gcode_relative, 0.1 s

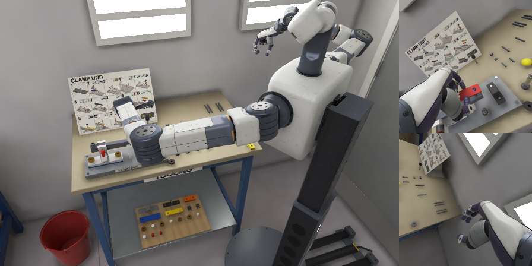R 450 -401 386, 0 -1 -100, 99 17 0, 36, tips 15 21 124, 24 72 125, 6 72 125, -10 40 66, -22 39 59. L 637 292 180, -8 -7 -99, -86 51 3, 10, tips 18 -29 107, 18 -64 108, 7 -44 64, -10 -42 57, -22 -41 52. Base. Camera -261 879 1015, 51 -58 -63, -74 -67 2

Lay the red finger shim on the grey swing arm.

T1 G91 G1 X0.0 Y0.0 Z0.0 A0.0 B0.0 C0.0 S35.7
T2 G91 G1 X2.1 Y3.0 Z-5.5 A0.0 B0.0 C0.0 S0.0
